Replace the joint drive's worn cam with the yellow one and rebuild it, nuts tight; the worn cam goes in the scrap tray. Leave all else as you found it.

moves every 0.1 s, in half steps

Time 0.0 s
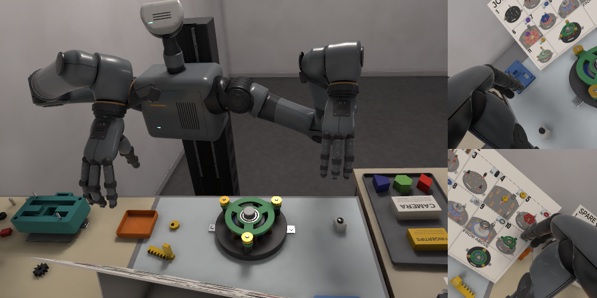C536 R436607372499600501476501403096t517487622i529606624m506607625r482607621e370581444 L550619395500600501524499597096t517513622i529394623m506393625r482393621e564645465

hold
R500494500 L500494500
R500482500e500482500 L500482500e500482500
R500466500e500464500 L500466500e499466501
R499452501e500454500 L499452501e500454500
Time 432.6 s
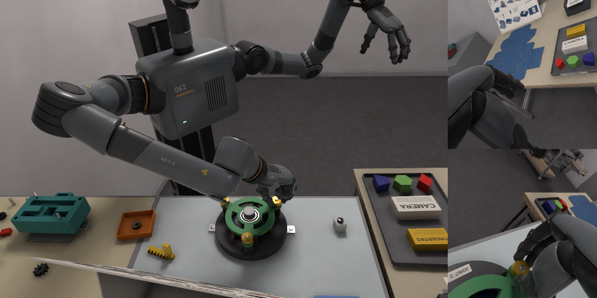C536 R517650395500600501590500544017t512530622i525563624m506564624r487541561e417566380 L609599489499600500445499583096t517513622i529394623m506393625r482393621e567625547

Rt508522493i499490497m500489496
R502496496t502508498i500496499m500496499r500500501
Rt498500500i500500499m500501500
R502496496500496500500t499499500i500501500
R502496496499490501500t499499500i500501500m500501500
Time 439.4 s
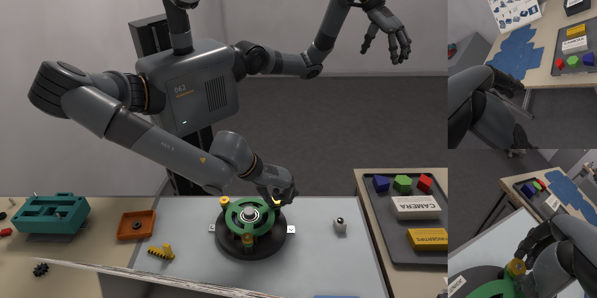C536 R517650394500600501599500516015t511532622i525566624m506561622r487542557e418557383 L609599488499600500445499583096t517513622i529394623m506393625r482393621e567625547

Rt499500500i500499500m500501500
R500496506499496501500t499499500i500501500m500501500
R498496504499490501500t500499500i500501500m500501500
R500500503500478500500t501499500i500502500m500502500
R499502501500464500500t502494500i501506500m500506500r500499501
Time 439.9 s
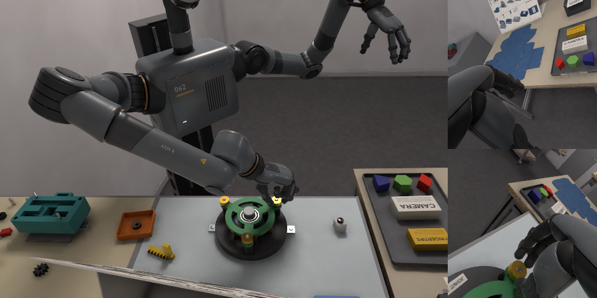C536 R517649395500600500596500528021t509528622i525568624m506564623r487541558e417560382 L609599489499600500445499583096t517513622i529394623m506393625r482393621e567625547

R499502499499440501500t505491501i501507500m500510501r500499504
R500502500499418501500t507491501i500505500m500510501r500499506
R500502500500408503500t505496501i500501500m500504501r500500506e542554480
R501502501501404501500t503499501r500500504
R501500501500404500500
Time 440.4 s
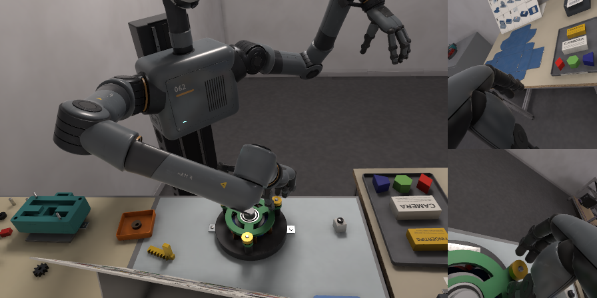C536 R517650395500600500547500588037t516520623i526573624m506573624r487540565e424574377 L609599489499600500445499583096t517513622i529394623m506393625r482393621e567625547

R501500501499406501500r500500501
R501500501499406501500r500500501
R501500501499406501500i500500501
R501502501497404503500e585502527
R501500501496412501500
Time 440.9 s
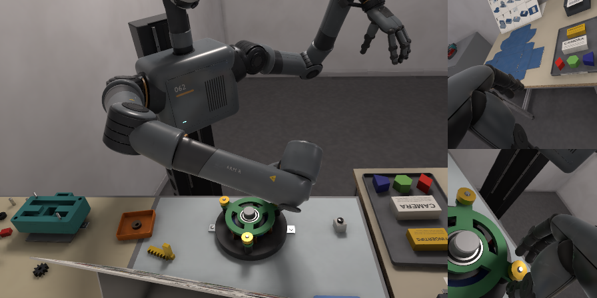C536 R517650395501600501462499593036t516520624i526573625m506573624r487540567e446580380 L609599489499600500445499583096t517513622i529394623m506393625r482393621e567625547

R500500503497446503500
R499500501499480501500
R499500499
hold
Rt501503500i500496500m500498501
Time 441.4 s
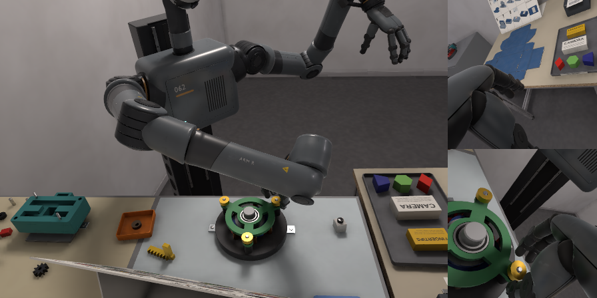C536 R517650395500600501448500585036t516520624i526573625m506573624r487540567e451579383 L609599489499600500445499583096t517513622i529394623m506393625r482393621e567625547

R500500500t501509500i499494500m500492501
R499500499499502501500t500511500i499494500m500490500
R499500496499506501500t500504500i499493500m500494500
R497500497500510500500t501503499i500497499m500498499
R497502497500520500500t502515495i499492497m500495497r500500498
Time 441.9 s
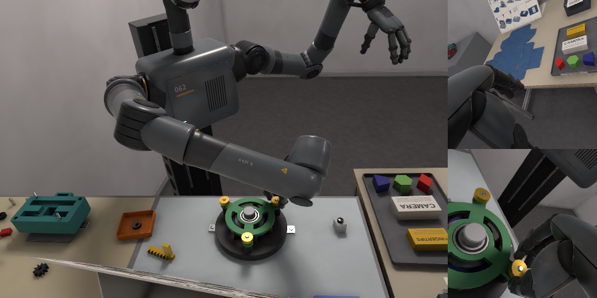C536 R517650394500600500453500588022t516526624i525565625m506564624r487540567e451579382 L609599489499600500445499583096t517513622i529394623m506393625r482393621e567625547

R497502497500536500500t503527490i499488495m500489494r500500497
R499500496501566499500t505536485i499483494m500484493
R496500496501592499500t507538482i498481493m500483492r500500497
R496498496501606499500t510537482i498480492r500500497
R499498496501602499500t512535484i499482493r500500497e410476488
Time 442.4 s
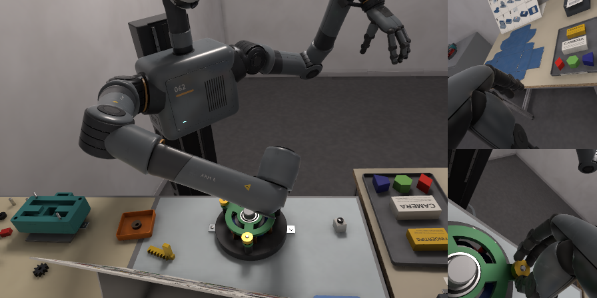C536 R516650394499600500523500597016t508532621i525562624m506565624r487540562e435579377 L609598489499600500445499583096t517513622i529394623m506393625r482393621e567625547

R503498494500566497500t514531487i499485495m500482492r500500497
R503498494500526497500t516527489i499487495m500483492r500500497
R505498493t516524491i499490496m500486494
Rt517521493i499491497m500487495r500501498
Rt511516496i499493498m500489496
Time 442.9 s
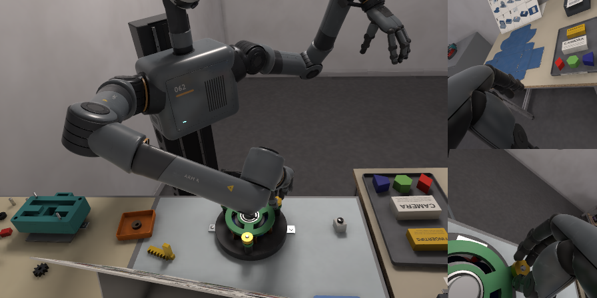C536 R516650394500600501540499592017t516531622i525563624m506566624r487541558e428576377 L609598489499600500445499583096t517513622i529394623m506393625r482393621e567625547

Rt501506499i500497500m500496499r500500501
Rt493499500i500501500m500499500
Rt493499499m500501500
Rt494499499i500502500
Rt496498499i500502500m500501499
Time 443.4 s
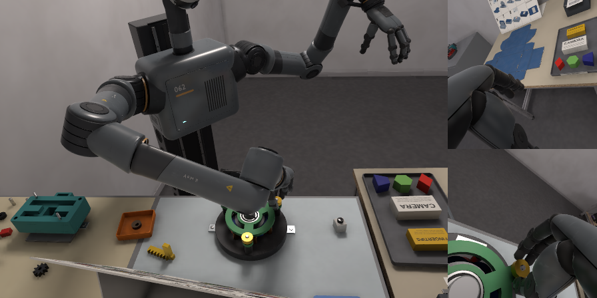C536 R517650394500600501541499591022t510529622i525566624m506569625r487540559e427576377 L609599489499600500445499583096t517513622i529394623m506393625r482393621e567625547

Rt499493500i500505500m500504499r500500501
Rt504492501i501507500m500507500r500500504
Rt506494501i501508500m500505500r500500506
Rt506497501i500504500m500501500r500500505
Ri500499500r500500503
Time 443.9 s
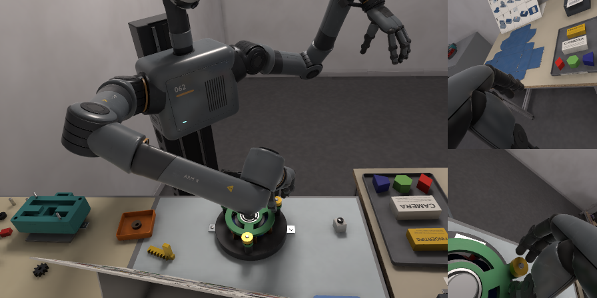C536 R517650394500600500541500591037t515521623i526575624m506574624r487540565e428576377 L609599489499600500445499583096t517513622i529394623m506393625r482393621e567625547

Ri500498500r500500502
Rt501500500
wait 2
Rt501505500i500495500m500495500
R500500503500502500500t501511500i499490500m500490500
R500500503500506500500t501504500i500499500m500499500
R500500503500510500500t502517496i499493498m500493498r500500498
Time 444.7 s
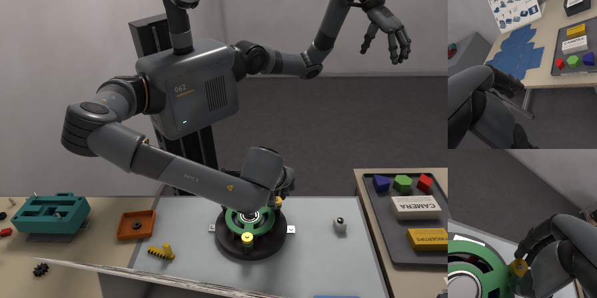C536 R517650394500600500543500590023t517528623i525567625m506567624r487540566e427576377 L609599489499600500445499583096t517513622i529394623m506393625r482393621e567625547

R499500501500520500500t503529488i499486495m500488494r500500497
R499500501500536500500t504534485i498481494m500483493
R500498503500564500500t504533485m500484494r500500497
R503498503501592499500t506533485i498482494m500484494r500500497
R503498500500606497500t510537481i498481493m500481492
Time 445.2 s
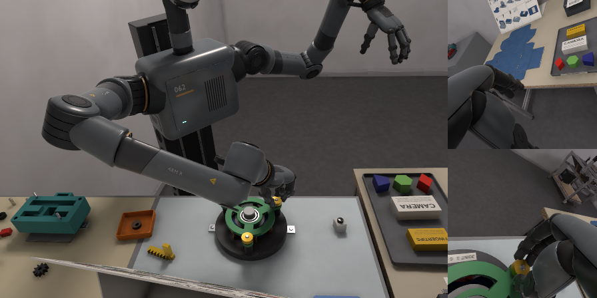C536 R517650395499600500580501561017t510531622i525563623m506566624r487540562e418570378 L609598489499600500445499583096t517513622i529394623m506393625r482393621e567625547

R503498497500600497500t513537482i499484494m500481492r500500497
R501496499501562499500t515533484m500485493
R500496500t517530487i499485495m500488495r500501497
R498496507500504500500t516525490i499486496m500495498
Rt515523491i499488496m500497499r500501498
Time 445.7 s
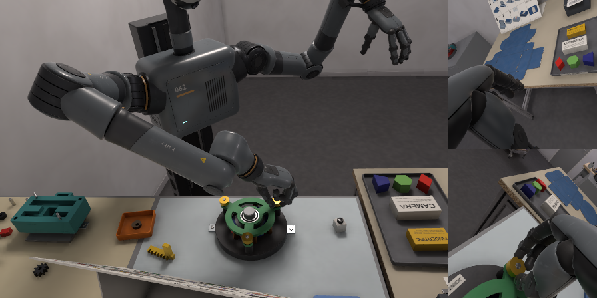C536 R517650393500600500599500516013t511533621i525566624m506559622r487541558e418558383 L609599488499600501445499583096t517513622i529394623m506393625r482393621e567625547

Rt514520493m500499500r500501499
Rt510515495i499491497m500499499
Rt501506498i500496499m500499499
Rt497500499i500499500m500499499r500499501
R501496507500494500500t497500499i500501500m500500499
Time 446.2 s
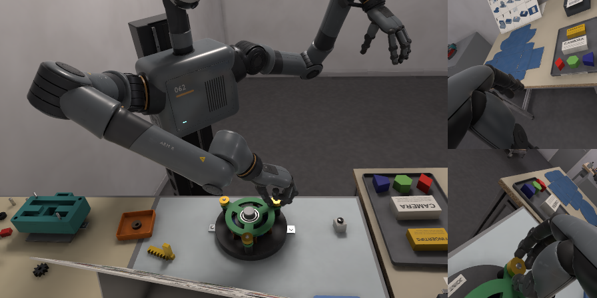C536 R517650394500600500599500516017t513531622i525567624m506562622r487542557e418557383 L609599488499600500445499583096t517513622i529394623m506393625r482393621e567625547

R500498506499488501500t499499500i500502500m500501500
R498500504500478503500i500503500m500502500
R499502501500464503500t501495500i501506500m500506501r500500501
R499502501499438501500t504491500i501506500m500510501r500499505
R499502501499416501500t506490501i500503500m500511502r500499506
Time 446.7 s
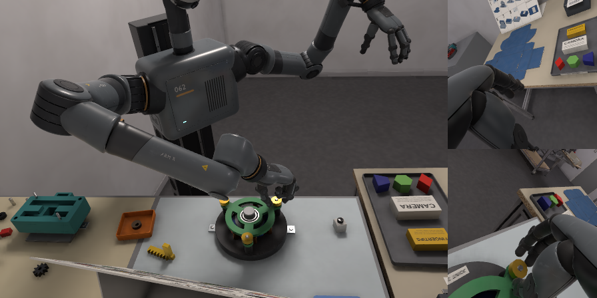C536 R517650395500600499589501545029t512525622i526573624m506568623r487541559e417567379 L609599489499600500445499583096t517513622i529394623m506393625r482393621e567625547

R500502500501408501500t504495501i500499500m500506501r500499506e540554482
R501502499501406501500t502499501i500499500m500501501r500500504
R503500500500404500500
R503500503499404501500
R500500503499406501500r500500501
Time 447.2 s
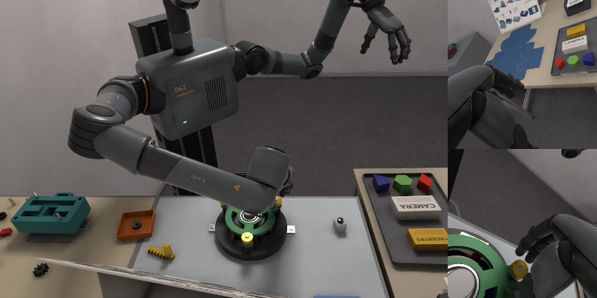C536 R517650395500600500522500598037t516520623i526573624m506573624r487540566e432578377 L609599489499600500445499583096t517513622i529394623m506393625r482393621e567625547

R500500503499406501500
R501500501497406503500
R501500501496412501500
R501500501497444503500
R500500500499480501500
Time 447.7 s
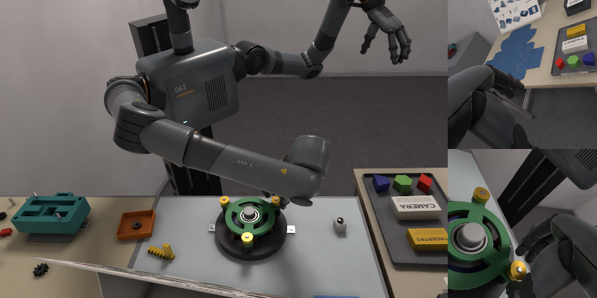C536 R517650395500600501449499586037t517520623i526573624m506573624r487540567e451581382 L609599489499600500445499583096t517513622i529394623m506393625r482393621e567625547

hold
hold
hold
hold
Rt500505500i500495500m500495500
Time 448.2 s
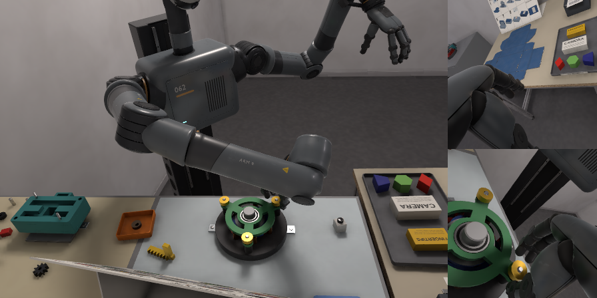C536 R517650395500600500447500585037t517520623i526573624m506573624r487540567e451581382 L609599489499600500445499583096t517513622i529394623m506393625r482393621e567625547

R499500499500502500500t500511500i499490500m500489500
R499500496500506500500t501505500i500498500m500498500
R500500497500510500500t502518495i499493498m500493497r500501498e496496498
R499500499500520500500t504531488i499487496m500488494r500500497e487494495
R499500499500536500500t505539481i499481493m500482491r500500497
